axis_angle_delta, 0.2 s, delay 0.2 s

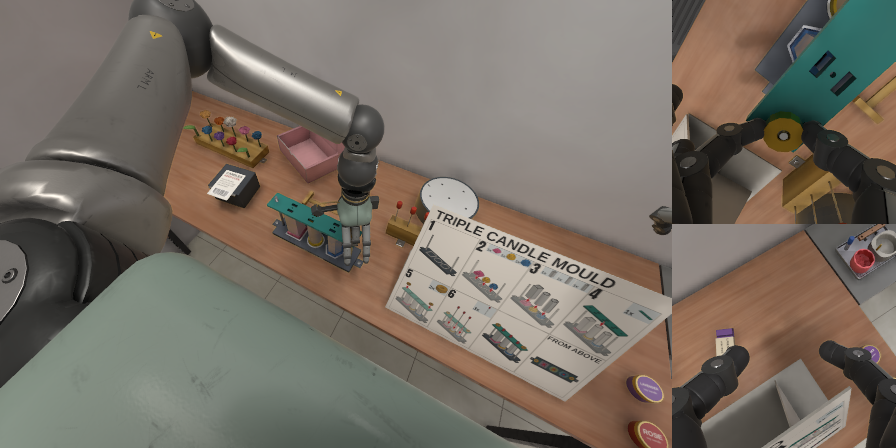R 602 -377 1133, 48 -33 -81, -49 -87 6, 52, tips 0 -36 145, 23 103 129, 0 34 146, -23 103 129. L 463 177 938, 0 0 -100, 82 58 -1, 23, tips 0 21 144, 23 -79 144, 0 -20 146, -23 -78 145. Base. Head 29 56. Camera 118 35 1533, 49 27 -83, 48 -88 0

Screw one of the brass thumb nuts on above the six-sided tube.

right position: 0.0 -0.1 0.0; gripper: 5.3; thumb: 0.0 0.0 0.0; index: 0.0 -0.1 0.0; middle: 0.0 0.0 0.0; ring: 0.0 -0.1 0.0
left position: 0.0 -0.3 0.1; rotation: -0.01 -0.01 -1.00 48.9; gripper: 0.8; thumb: 0.0 -3.1 -1.6; index: 0.0 0.0 0.0; middle: 0.0 4.2 -2.6; ring: 0.0 0.0 0.0
base: 0.0 0.0 0.0
head: -0.1 0.0
